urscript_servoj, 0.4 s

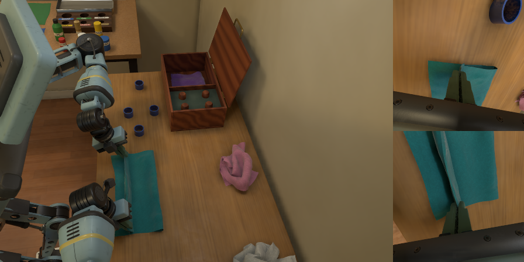R joints 121 44 -97 136 -121 86 4, 440 -154 31, 40 1 -92, 92 0 40, 2. L joints 128 38 -104 134 62 -82 8, 440 130 30, 39 -1 -92, 92 -2 39, 2. Torso joints 311. Base. Camera 507 -596 959, 18 64 -74, 98 -19 7
servoj([2.1134, 0.7673, -1.6943, 2.3730, -2.1142, 1.5053, 0.0719]) # right
rq_move(250) # right
servoj([2.2299, 0.6699, -1.8096, 2.3390, 1.0774, -1.4342, 0.1452]) # left
rq_move(250) # left
set_torso([0.311])
set_base([0.000, 0.000, 0.0000])

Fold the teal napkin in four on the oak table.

servoj([2.1126, 0.7646, -1.6931, 2.3692, -2.1136, 1.5088, 0.0786]) # right
rq_move(173) # right
servoj([2.2283, 0.6709, -1.8116, 2.3449, 1.0647, -1.4359, 0.1520]) # left
rq_move(173) # left
set_base([0.000, 0.000, -0.0002])
